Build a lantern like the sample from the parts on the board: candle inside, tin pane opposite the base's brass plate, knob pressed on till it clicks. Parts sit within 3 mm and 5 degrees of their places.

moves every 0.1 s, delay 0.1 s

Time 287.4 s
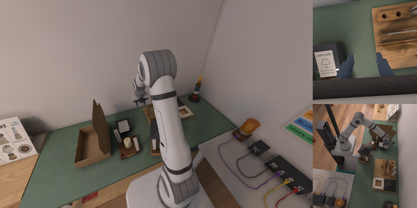C542 R468646409492597523595500531047e500533325

R516502523500520499500
R516502522500520499500
R517502522500520500500
R517501523500520500500
R516501522500520500500
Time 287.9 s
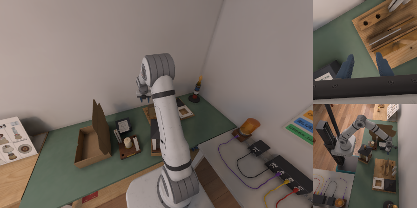C542 R475647419500597524600500500047e500538332

R516501522500520500500
R516501522500520500500
R517501522500519500500
R516501522500519500500
R516501521500520500500
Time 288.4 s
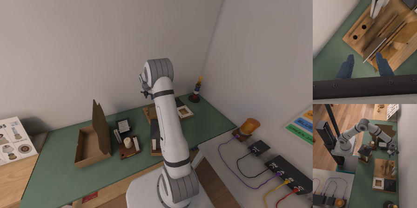C542 R485648431509597521593500462047e501544340

R516502521500520500500
R516502522501520500500
R516502522500520500500
R516501521500520500500
R516501521500519500500
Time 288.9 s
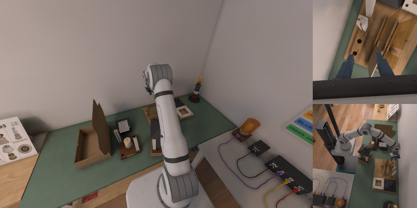C542 R492649443515597517573500432047e502553349

R516501521500519500500
R516501521500519500500
R515502521500519500500
R513501518500517499500
R510501513500512499500
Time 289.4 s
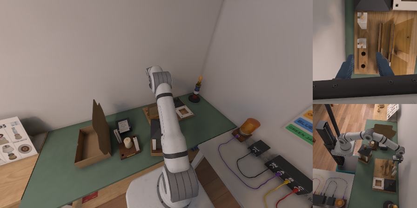C542 R500649452519597511549500413047e504565358

R505500508501507500500
hold
hold
hold
R503509500
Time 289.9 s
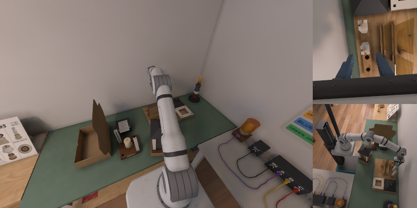C542 R502650456521597509538500408047e505570361

R506519501500499499500
R507528502
R506530503
R506527502
R505522501
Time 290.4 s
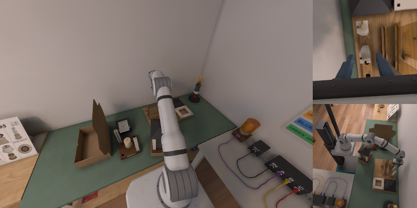C542 R505661457522597509539500408047e506574363

R504516501
R503512501
R502506501
hold
hold
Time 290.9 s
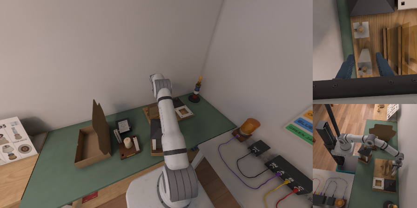C542 R507668457522597509539500408047e506578365

R499500500500500500460
R499500500500500500460
R500500500500500500460
R500499499500500500460
R500500499500500500467
R500500500
